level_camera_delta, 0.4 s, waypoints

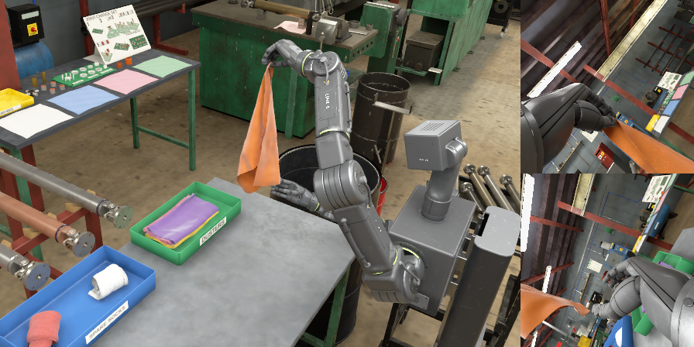R 124 932 1417, -75 -42 -52, -57 0 82, 40, tips 13 13 104, 18 66 105, 3 66 105, -11 66 102, -23 67 92. L 58 472 1304, -63 62 46, 29 74 -60, 0, tips 13 -35 105, 18 -45 106, 4 -40 106, -11 -38 102, -23 -40 91. Base. Camera 2010, 3 53 85, 100 -6 0

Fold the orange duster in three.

R484494485495502507500t500500500i500500500m500500500r500500500l500500500 L504489503500478500500t502480492i499511495m500507496
